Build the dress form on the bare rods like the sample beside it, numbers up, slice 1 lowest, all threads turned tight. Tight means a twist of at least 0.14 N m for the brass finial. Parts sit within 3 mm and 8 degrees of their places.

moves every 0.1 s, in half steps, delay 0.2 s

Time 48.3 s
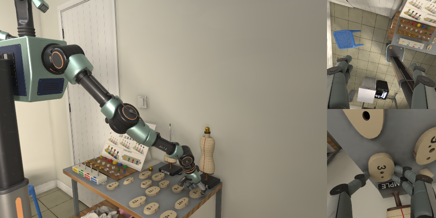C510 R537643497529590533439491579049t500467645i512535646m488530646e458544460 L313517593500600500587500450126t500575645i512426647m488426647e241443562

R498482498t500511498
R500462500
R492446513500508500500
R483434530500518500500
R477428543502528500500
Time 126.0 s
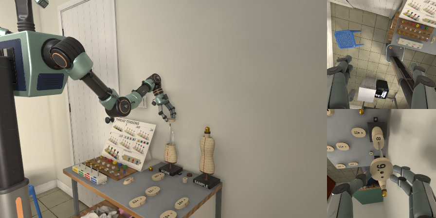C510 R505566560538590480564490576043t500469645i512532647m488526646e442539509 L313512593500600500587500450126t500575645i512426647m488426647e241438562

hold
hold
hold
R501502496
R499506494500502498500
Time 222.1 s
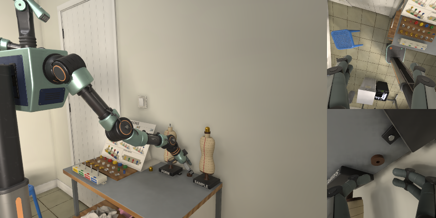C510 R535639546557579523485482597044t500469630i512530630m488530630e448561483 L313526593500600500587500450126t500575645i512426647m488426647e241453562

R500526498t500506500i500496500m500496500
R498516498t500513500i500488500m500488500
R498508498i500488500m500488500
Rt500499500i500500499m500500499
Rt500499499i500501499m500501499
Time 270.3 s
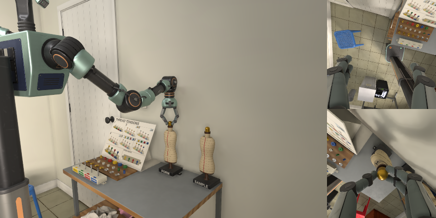C510 R505572561500600500600500504017t500483645i512518647m488516646e456533501 L313511593500600500587500450126t500575645i512426647m488426647e241438562

R498498500500472500500t500495500i500503500m500504500
R498498500500438500500t500495500i500504500m500505500
R498498498500404500500i500502500
R501498494500390500500
R501498494500388500500
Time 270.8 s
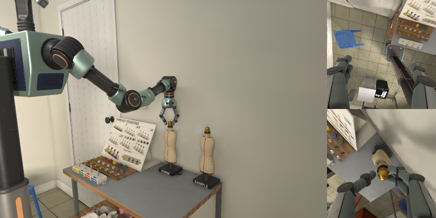C510 R505572561500600500595500530027t500478645i512522647m488521646e456533502 L313511593500600500587500450126t500575645i512426647m488426647e241438562

R501498496500388500500
R501498496500384500500
R502498498500386500500
R502498498500386500500
R502498498502384500500
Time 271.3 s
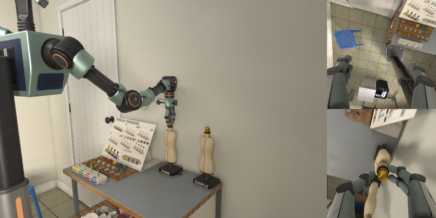C510 R505572561500600500524500597030t500476645i512523647m488523646e456533501 L313511593500600500587500450126t500575645i512426647m488426647e241438562

R500498498502384500500
R500498498500384500500
R500498498500384500500
R500498498500384500500
R500498500500386498500
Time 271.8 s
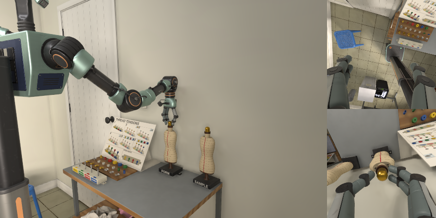C510 R506572561499600500429500570030t500476645i512523647m488523646e457532501 L313511593500600500587500450126t500575645i512426647m488426647e241438562

R500498500500384498500
R498498500500388500500t500503500i500495499m500497500
R498498498500406500500t500504500m500496500
R498498500500434500500t500504500i500495500m500496500
R500498498500460500500t500504500i500496500m500496500
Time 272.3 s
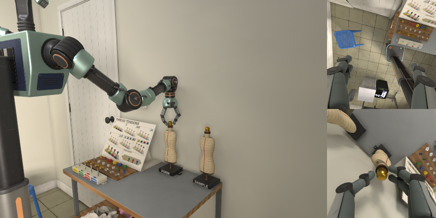C510 R506572561500600500403500474029t500477645i512522647m488522646e457532502 L313511593500600500587500450126t500575645i512426647m488426647e241438562

R500498498500480500500t500504500i500496500m500496500
R498498498502490500500t500499500i500495500m500496500
R498498498502494500500m500499500
R498498498500496500500t500505498i500498499m500497499
R500498498500504500500t500516494i500491496m500490496
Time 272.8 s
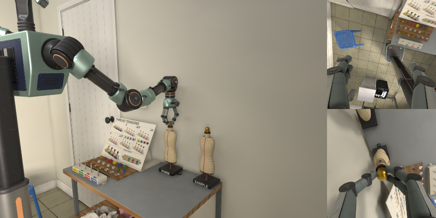C510 R506572562500600500419500442019t500481645i512516647m488517646e457532502 L313511593500600500587500450126t500575645i512426647m488426647e241438562

R500498498500544500500t500524489i500484492m500484493
R499498496500588500500t500525489i500482492m500482493
R499498496500610500500t500523489m500482492
R497496495500614500500
R497496495500614500500
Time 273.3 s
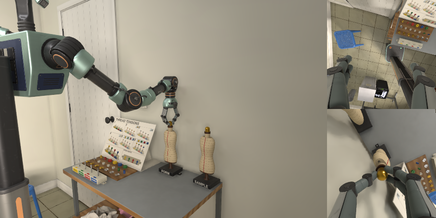C510 R506572562500600500405500468014t500484644i512514646m488516646e457532502 L313512593500600500587500450126t500575645i512426647m488426647e241438562

R497496495500614500500
R497496495500616500500
R495496495500614500500
R495496495500614500500
R495496495500614500500
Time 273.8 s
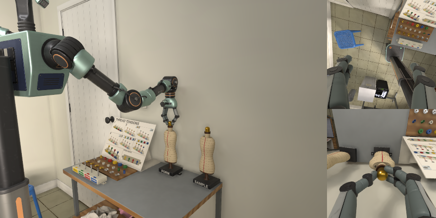C510 R506572561500600500425500566014t500484644i512514646m488516646e457532501 L313511593500600500587500450126t500575645i512426647m488426647e241438562

R494496497500616502500
R494496497500614502500
R494496497500614500500
R494496497500614500500
R494496499500616500500
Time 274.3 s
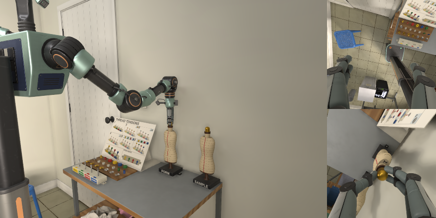C510 R506572561500600500519500598014t500484644i512514646m488516646e456532501 L313511593500600500587500450126t500575645i512426647m488426647e241438562

R496496499500614500500
R496496499500616500500
R498496498500610502500m500480492
R499496496500570502500
R499496492498530500500i500487494m500476490
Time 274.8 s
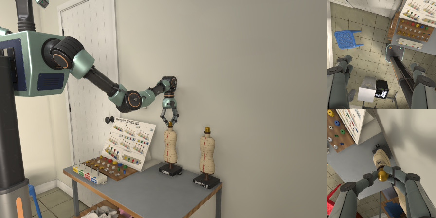C510 R505572562500600500594500534013t500485644i512512645m488517646e456533501 L313512593500600500587500450126t500575645i512426647m488426647e241438562

R500496490t500520490i500490495m500475489
hold
Rt500516493i500493497m500480493
Rt500505498i500497499m500493498
Rt500499500i500501500m500501500
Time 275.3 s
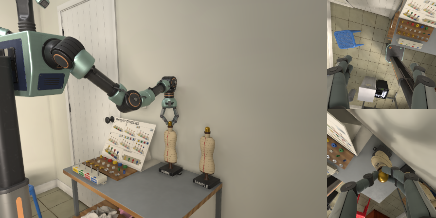C510 R505572563500600500600500504011t500486644i512509644m488518646e456533502 L313512593500600500587500450126t500575645i512426647m488426647e241438562

Rt500498500i500502500m500502500
Rt500497500i500503500m500503500
Rt500496500i500504500m500503500
Rt500491500i500514500m500507499 L497498495
Rt500492501i500517501m500506500
R502498490500500500500t500494501i500517501m500502500
Rt500497501i500507501
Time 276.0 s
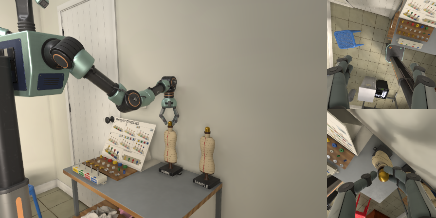C510 R505572562500600500600500504023t500480644i512515645m488524647e456532502 L313512593500600500587500450126t500575645i512426647m488426647e241439562

Rt500494500i500504500m500503500
Rt500487500i500509500m500511500
R500496502t500488500
R498490500
R499486496
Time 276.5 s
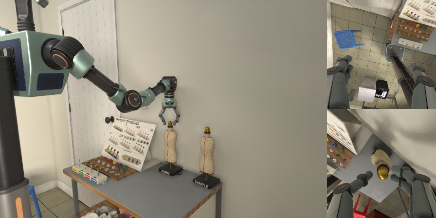C510 R505572561500600500600500503045t500469645i512531646m488530647e456532501 L313511593500600500587500450126t500575645i512426647m488426647e241438562

R499480496
R499474494502500498500
R491472480507500493500
R480478462514498488500
R458482447516498486500
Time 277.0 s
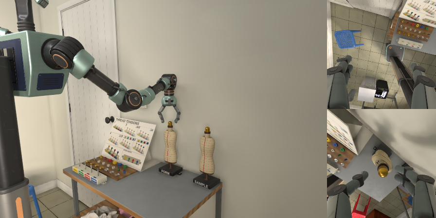C510 R505568561500600500600500504059t500461645i512538646m488537647e457532502 L313511593500600500587500450126t500575645i512426647m488426647e241439562

R439484436516500486500
R426486431514500486500
R416488430513502484500
R415490434512502486500
R419494438510500489500
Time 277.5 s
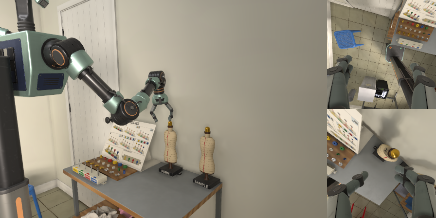C510 R493564548513598514599486503060t500461645i512538646m488537647e455542476 L313511593500600500587500450126t500575645i512426647m488426647e241439562

R442496456507500493500
R473498479
hold
hold
R500500498
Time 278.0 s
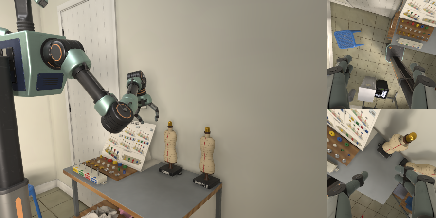C510 R477562536523595521597476501060t500461645i512538646m488537647e453541453 L313511593500600500587500450126t500575645i512426647m488426647e241438562

Rt500501500i500499500m500499500
R502498498498492502500t500505500i500495500m500495500
R511498506497478504500
R520500513495468503500t500505500i500495500m500495500
R523502518495462503500t500501500i500499500m500499500
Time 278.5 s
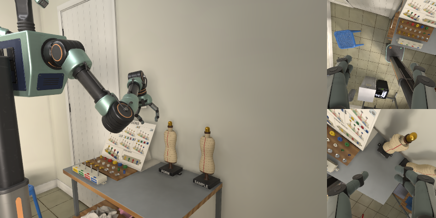C510 R477562536522595521597477503057t500463645i512537646m488536647e454541453 L313512593500600500587500450126t500575645i512426647m488426647e241438562

R523502520495460503500t500507499i500495499m500494499
R523502518495460503500t500502500i500498500m500498500
R522502516493462503500t500506499i500495499m500495499
R520500513494462501500t500499501i500500501m500501501
R520500515496462501500
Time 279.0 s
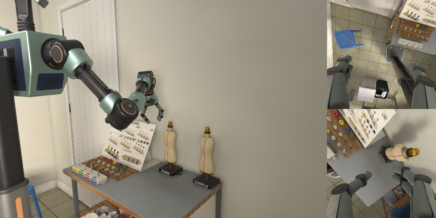C510 R483563541511597522591481536044t500470645i512531646m488530646e458539458 L313512593500600500587500450126t500575645i512426647m488426647e241438562

R520502517494462501500
R520502517494462501500
R518500515494462501500
R520498513494462499500
R518496511496464497500
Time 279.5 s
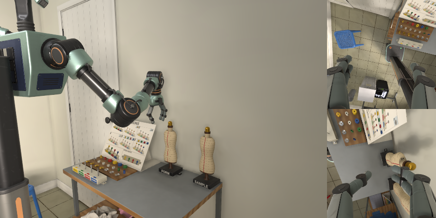C510 R488564546502598519574486566045t500469646i512531647m488531647e458539468 L313511593500600500587500450126t500575645i512426647m488426647e241438562

R521492509498464498500
R523488508499464496500
R528486513499464494500
R533488521501464494500
R536494530499462496500
